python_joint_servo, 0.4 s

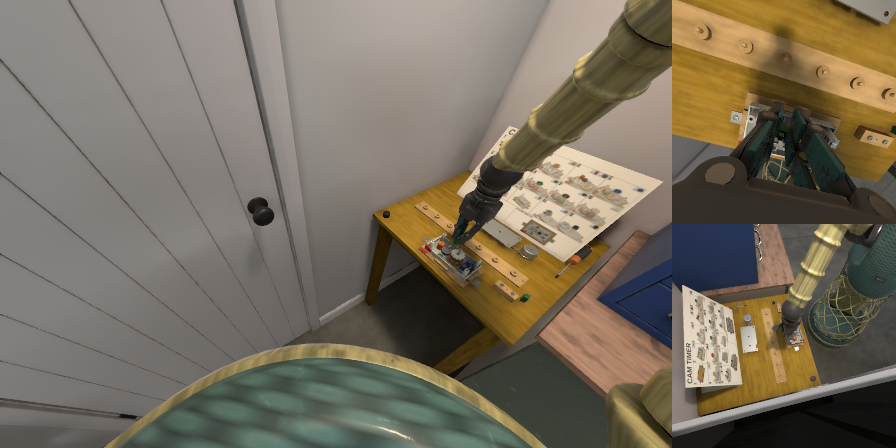R joints 145 5 -6 115 -1 -30 42, 663 -300 882, -1 0 -100, -75 -66 1, 14. Torso joints 564. Camera 130 14 1414, 69 12 -72, 17 -98 0
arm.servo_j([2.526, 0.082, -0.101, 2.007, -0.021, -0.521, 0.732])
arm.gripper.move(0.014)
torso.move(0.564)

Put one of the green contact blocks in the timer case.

arm.servo_j([2.508, 0.086, -0.101, 2.008, -0.020, -0.499, 0.729])
arm.gripper.move(0.010)
